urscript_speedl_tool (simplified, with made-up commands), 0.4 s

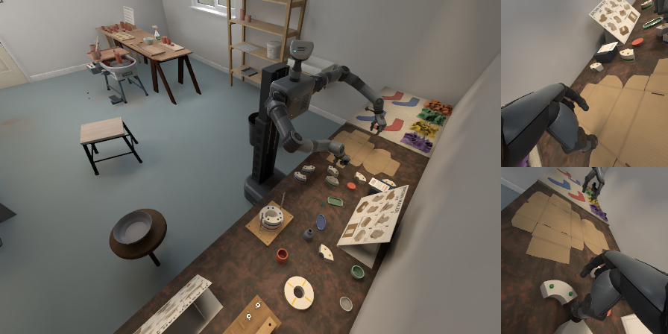R 648 1009 1012, -1 100 0, 94 1 34, 32, tips 17 13 123, 26 79 125, 6 44 75, -13 41 66. L 1012 952 1335, 0 100 -5, -30 5 95, 31, tips 16 -14 123, 26 -78 125, 6 -44 75, -13 -40 66. Base. Camera 1859, 3 72 69, 100 -4 0

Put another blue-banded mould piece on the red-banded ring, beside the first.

right: speedl(in_tool([0.035, 0.021, 0.089, 0.02, 0.01, -0.02]), a=5)
right: rq_move(170)
right: set_thumb([0.000, 0.000, 0.000])
right: set_index([0.000, 0.000, 0.000])
right: set_middle([0.000, 0.000, 0.000])
right: set_ring([0.000, 0.000, 0.000])
left: speedl(in_tool([0.000, 0.000, 0.000, 0.00, 0.00, 0.00]), a=5)
left: rq_move(173)
left: set_thumb([0.000, 0.000, 0.000])
left: set_index([0.000, 0.000, 0.000])
left: set_middle([0.000, 0.000, 0.000])
left: set_ring([0.000, 0.000, 0.000])
set_base([0.000, 0.000, 0.000])
